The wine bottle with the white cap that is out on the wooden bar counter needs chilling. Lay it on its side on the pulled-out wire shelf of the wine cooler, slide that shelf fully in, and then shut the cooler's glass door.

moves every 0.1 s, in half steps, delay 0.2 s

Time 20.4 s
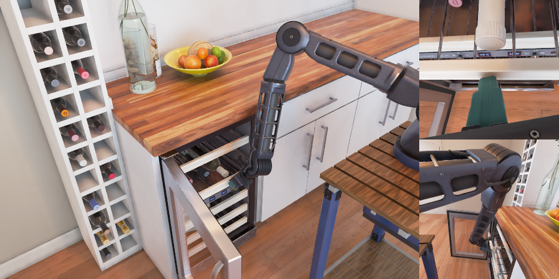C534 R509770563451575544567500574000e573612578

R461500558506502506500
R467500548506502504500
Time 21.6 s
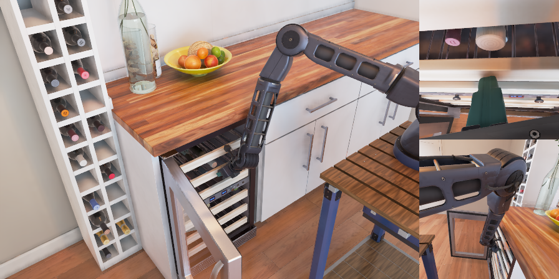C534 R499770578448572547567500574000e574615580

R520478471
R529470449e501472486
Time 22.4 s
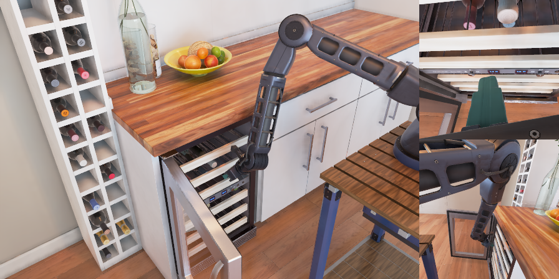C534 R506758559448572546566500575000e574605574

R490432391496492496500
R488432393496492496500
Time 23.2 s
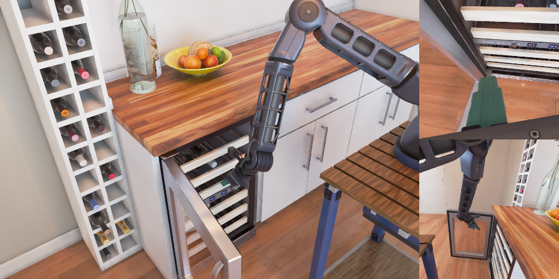C534 R503733517448577537558500582000e574584551

R488432391496492496500
R490434391496492496500e510468454
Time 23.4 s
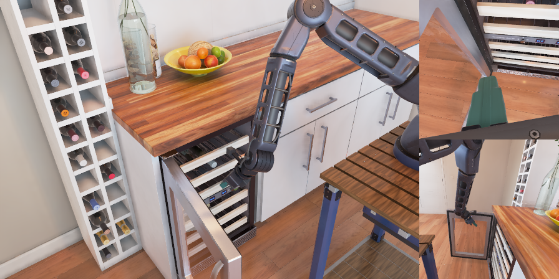C534 R501725504447578535554499584000e576577542

R488432389496492496500
R488434393498490496500
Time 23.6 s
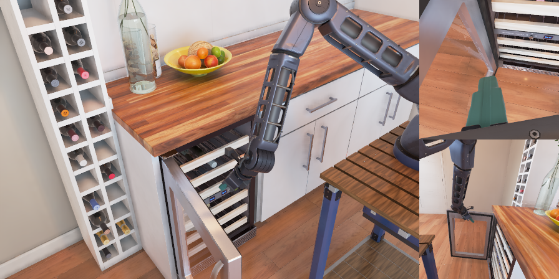C534 R500718494448579532552500585000e577573537

R488432391498490496500
R486436391496492496500
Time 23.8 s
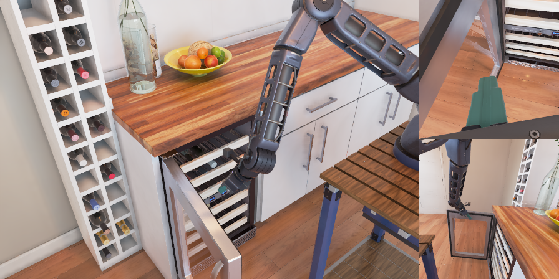C534 R499712484448580530550500587000e578571533

R476444393496494496500e496496460
R464454396498494498500e486512459
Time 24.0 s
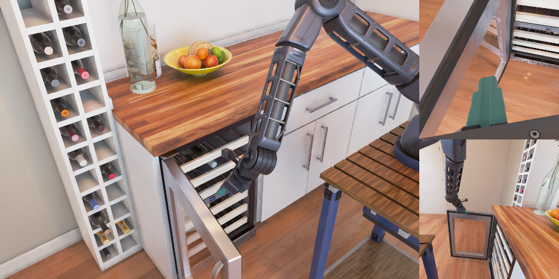C534 R498706473448581528547500588000e579568528

R445470403e472530454
R433484404
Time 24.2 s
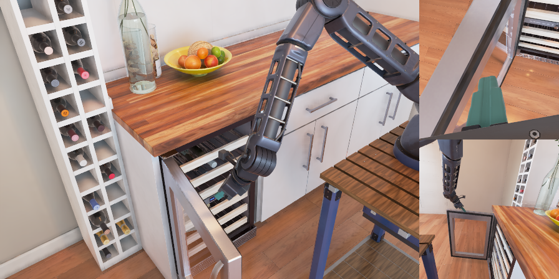C534 R495701463449582526545500589000e578569525

R425498412
R426508418
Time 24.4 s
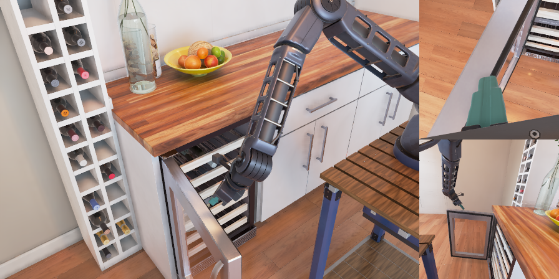C534 R489699454449582526545500589000e575573519

R435528434
R451546451e462566464
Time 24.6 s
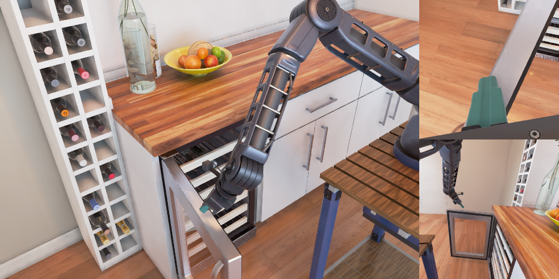C534 R481699446449582526545500589000e571578514

R467558472
R479560485
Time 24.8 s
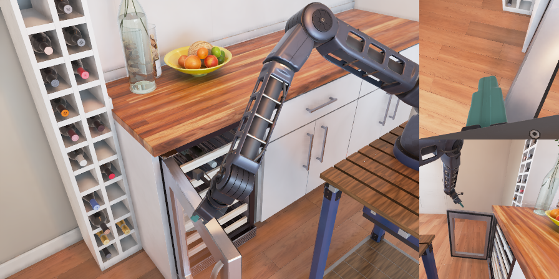C534 R476703441449582526545499589000e567585509

R488548491
R494534498
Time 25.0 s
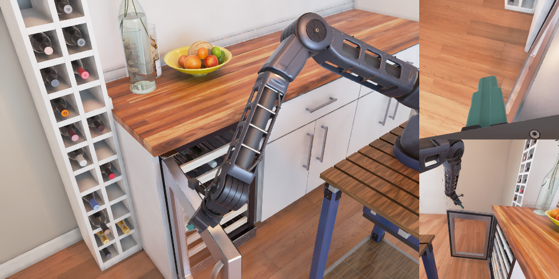C534 R474709439449582526545500589000e564590507

R498518500
R500508500
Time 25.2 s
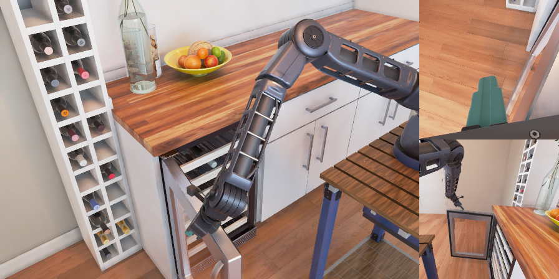C534 R473712439449582526545500589000e564591507

hold
hold
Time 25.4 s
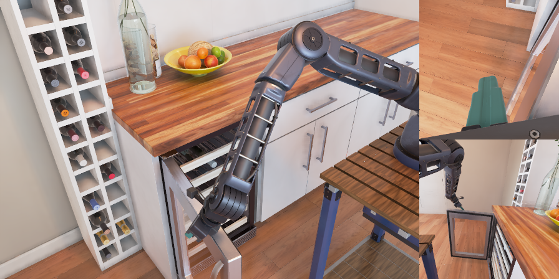C534 R473714439448582526545500589000e563593506

hold
R504498502
R510500505
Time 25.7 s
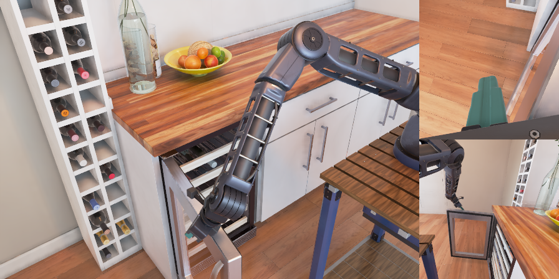C534 R473714439448582526545500589000e563593506

R522500509
R533500514
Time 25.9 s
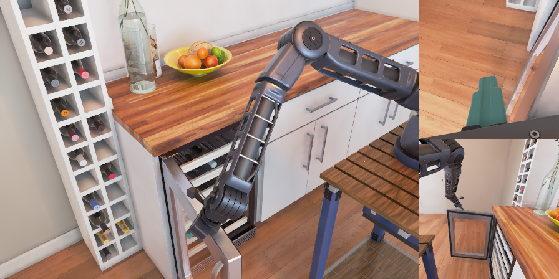C534 R474714439448582526545500589000e563592506

R545498520e513474523
R557500527
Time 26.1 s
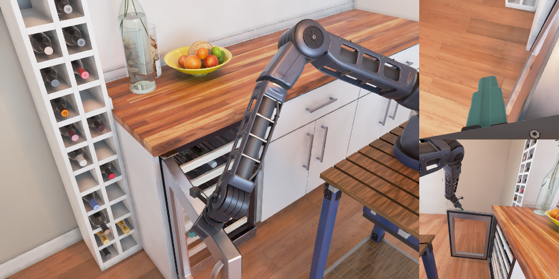C534 R477714440448582526545500589000e564590507

R570500534500500498500
R574500536
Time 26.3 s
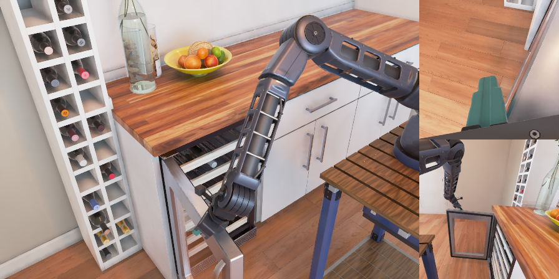C534 R482714443448582526545500589000e565588510

R578500542
R580500548e526458533
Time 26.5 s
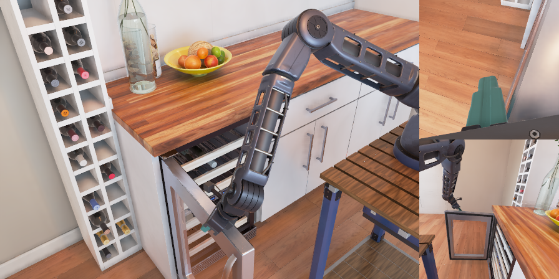C534 R487714445448582526544500590000e566586511

R579500552e528460538
R579500558e528460538
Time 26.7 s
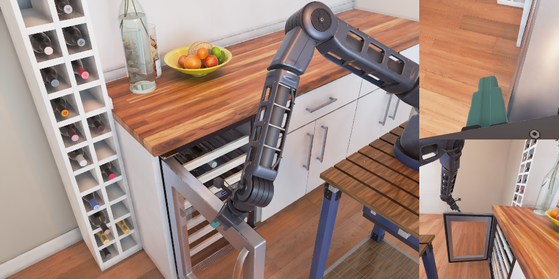C534 R496714450448582526544500590000e570579514

R577500562e532458538
R576500568e532458540
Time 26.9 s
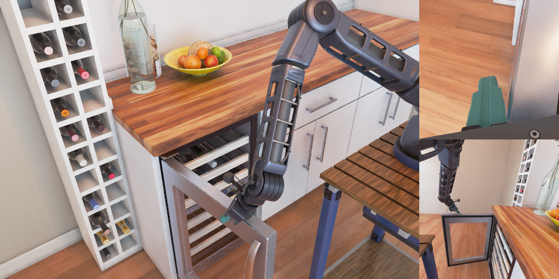C534 R502714454448582526544500590000e572577516

R572500574
R568498578500500500500
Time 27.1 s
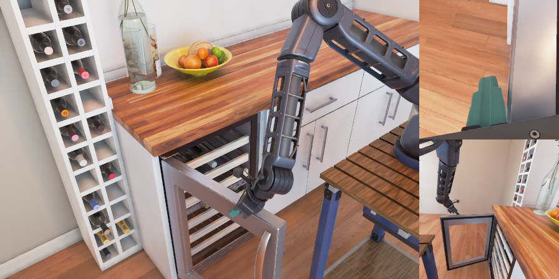C534 R511714462448582525544500590000e576571522

R564500580
R560500583
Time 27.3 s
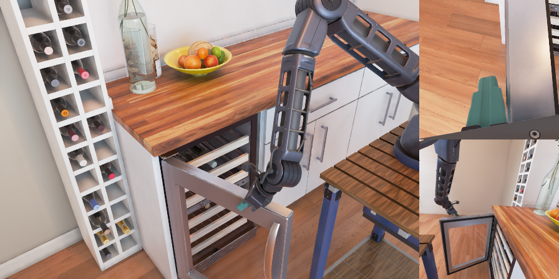C534 R518714469448582525544500590000e579568526

R555500587500502500500e533472550
R551500591500506500500e533474552
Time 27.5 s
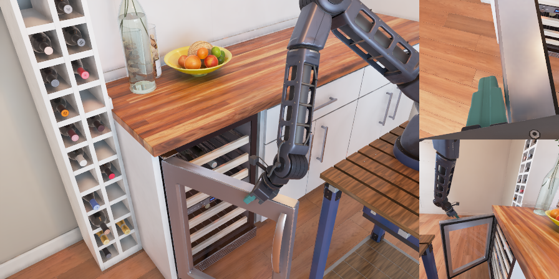C534 R523714477448582525544500590000e583564530

R547500595500508498500e533478552
R541500596500508498500
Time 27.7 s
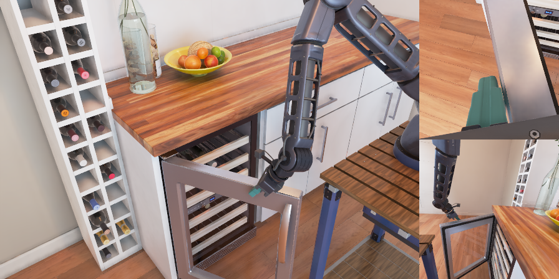C534 R527714484448582525545500589000e584563532

R535500598500510500500
R531500600502510502500
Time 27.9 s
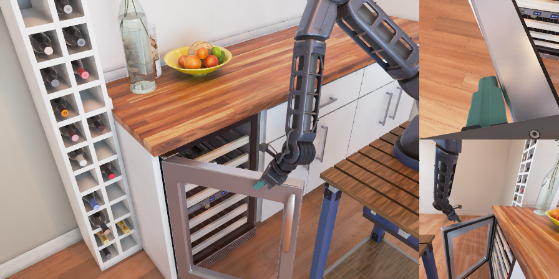C534 R532714495450582527548500588000e589559540

R527500602502512502500
R520500603502512502500
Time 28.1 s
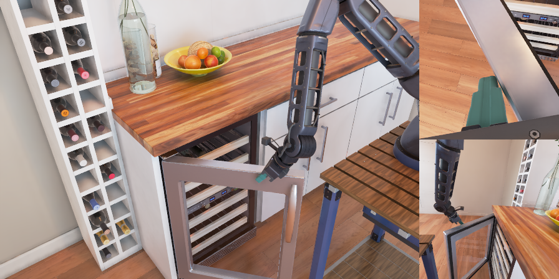C534 R535714504450582529551500586000e592558544

R514500605502512502500
R508500605504512504500
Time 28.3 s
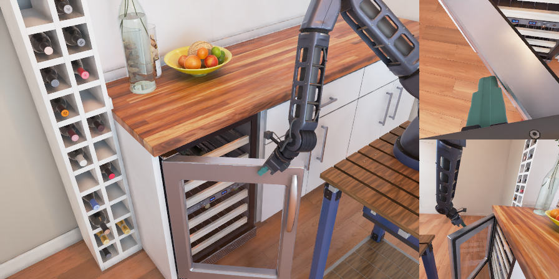C534 R537714512450581531553500585000e594557546

R502498604504512504500
R497500602504510504500
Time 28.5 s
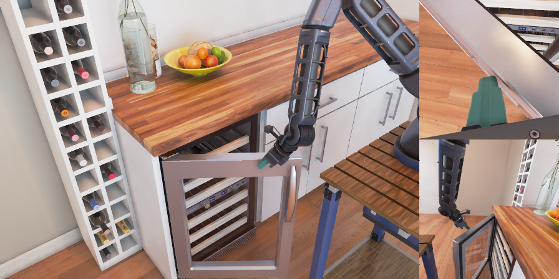C534 R538714524451580534557500582000e598556553

R493498600504510504500e523502547
R489500594504510504500
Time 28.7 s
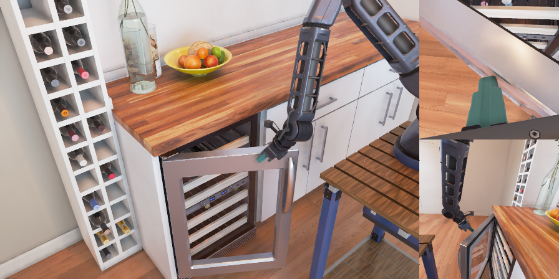C534 R538714532451580536559500580000e600555555

R485500587504510502500
R482500581502508502500
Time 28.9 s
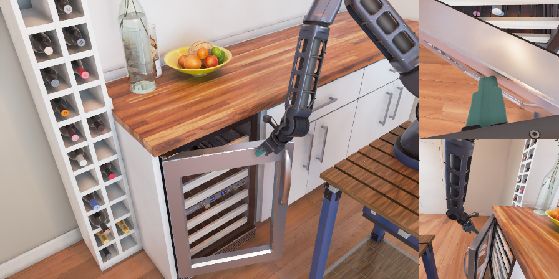C534 R537714543451578539563500578000e603556562

R480498575502508502500
R480498569502508504500
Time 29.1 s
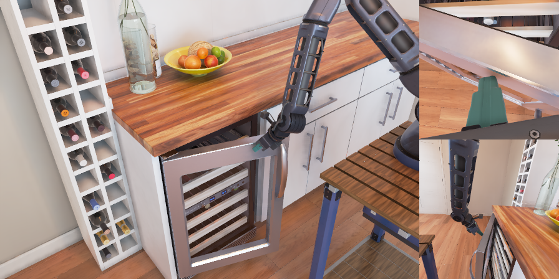C534 R536714549452578541564500577000e604556563

R479498559504508504500
R479500555
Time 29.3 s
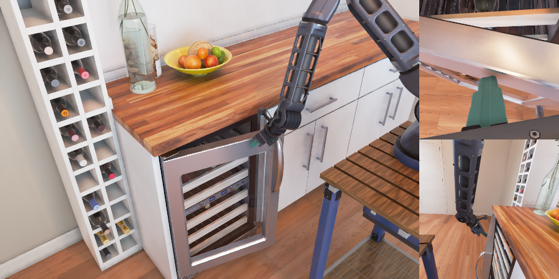C534 R534714558452577542567500575000e606556567

R479500549502506502500
R479500547502506502500
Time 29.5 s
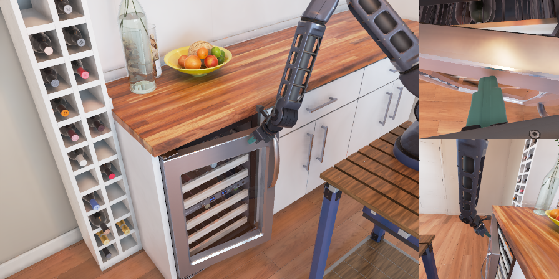C534 R532714562452576544568500573000e606557568

R480500539
R480500537502504500500
